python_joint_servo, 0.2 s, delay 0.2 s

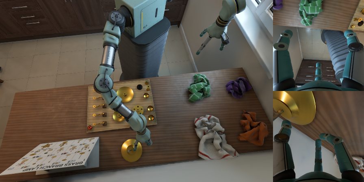R joints 74 54 -102 65 -120 45 117, 631 -501 63, 46 -12 -88, 25 97 0, 57, tips 0 -86 146, 10 6 147, -11 5 147. L joints 110 29 -88 99 -113 121 -59, 471 113 397, 0 0 -100, 0 -100 0, 142, tips 0 82 147, 71 -41 147, -71 -41 147. Torso joints 466. Base. Camera 623 -553 1010, -31 24 -92, 66 75 -2
right.servo_j([1.287, 0.940, -1.779, 1.137, -2.090, 0.785, 2.050])
right.gripper.move(0.057)
right.move_thumb(0.000, -0.086, 0.146)
right.move_index(0.010, 0.006, 0.147)
right.move_middle(-0.011, 0.005, 0.147)
left.servo_j([1.920, 0.502, -1.543, 1.732, -1.965, 2.118, -1.038])
left.gripper.move(0.142)
left.move_thumb(0.000, 0.082, 0.147)
left.move_index(0.071, -0.041, 0.147)
left.move_middle(-0.071, -0.041, 0.147)
torso.move(0.466)
base.move(0.000, 0.000, 0.000)

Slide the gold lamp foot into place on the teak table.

right.servo_j([1.228, 0.827, -1.709, 0.829, -1.864, 0.749, 1.754])
right.move_middle(-0.011, 0.005, 0.146)
left.servo_j([1.919, 0.502, -1.541, 1.736, -1.965, 2.118, -1.035])
